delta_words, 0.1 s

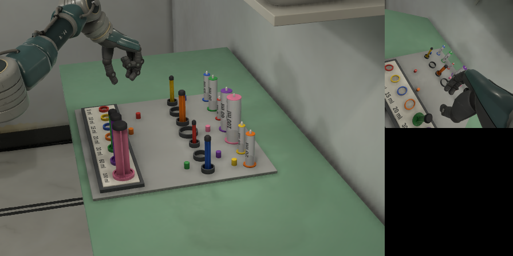R -182 599 1435, 0 100 0, 77 0 63, 30, tips 15 25 124, 24 70 125, 7 69 126, -10 40 66, -22 39 60. Camera 805, -1 46 89, 100 2 0

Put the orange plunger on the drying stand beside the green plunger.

R right 43 down 21 away 34 tipaway 0 open 1t500499500i500500500m500500500r500500499l500500500
